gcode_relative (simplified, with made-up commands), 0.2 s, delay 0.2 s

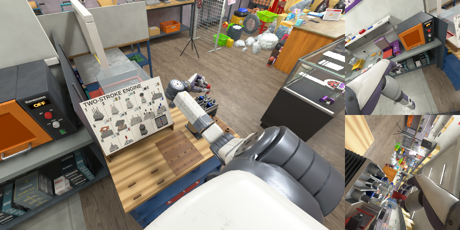R 451 -637 331, -61 -72 -32, 77 -64 -2, 14, tips 15 33 124, 23 62 125, 6 63 125, -10 43 56, -22 42 51. L 395 466 514, 0 -17 -98, -100 -1 0, 96, tips 15 12 123, 21 -106 124, 4 -106 125, -13 -107 122, -28 -104 102. Base. Head -44 47. Camera 107 -55 824, 49 -48 -73, -70 -72 0

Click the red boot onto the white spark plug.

T1 G91 G1 X-0.1 Y0.1 Z-4.1 A-1.0 B0.1 C0.0 S0.5
